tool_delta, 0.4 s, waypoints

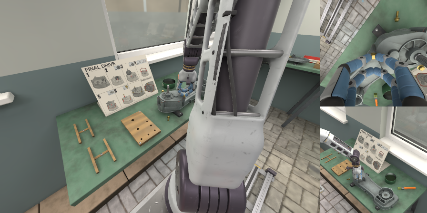R 146 362 562, 1 99 10, -99 0 11, 7, tips 18 -11 145, 18 11 146, -18 5 143, -18 -6 143. Base. Head -39 40. Camera 490, 0 64 77, 100 0 0

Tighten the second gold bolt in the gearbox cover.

R506486499511500604493t500515493i500477488m500483492r500517492 B500501500
